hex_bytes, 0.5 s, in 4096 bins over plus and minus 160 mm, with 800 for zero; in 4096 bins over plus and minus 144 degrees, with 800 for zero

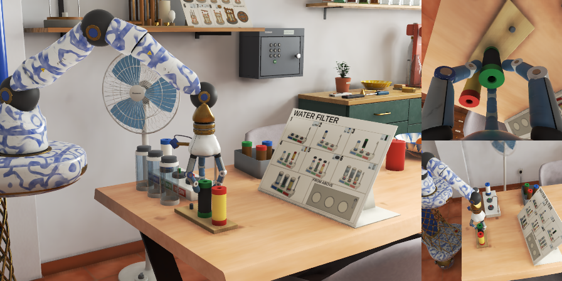R -19 419 1409, 0 100 -1, 77 0 64, 38, tips 0 -27 147, 24 14 147, -23 14 147. Base. Camera 519, 0 20 98, 100 0 0

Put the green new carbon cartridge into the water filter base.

83E8176B08018007EADEA8008A47B073378C7938D7780788800800800
